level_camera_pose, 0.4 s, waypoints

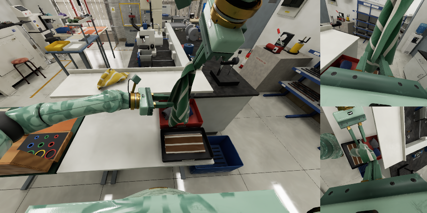R 106 142 296, -11 90 41, -3 -42 91, 2. L 35 309 310, 96 20 19, 20 0 -98, 32. Base. Head -3 48. Camera 687, 0 74 67, 100 0 0
R526536324489590541497458591002 L509577328596520519520500402032 B500500500 E500500

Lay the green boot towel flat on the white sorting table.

R526536324489591540497459591000 L509577328596520519520500402029 E499500
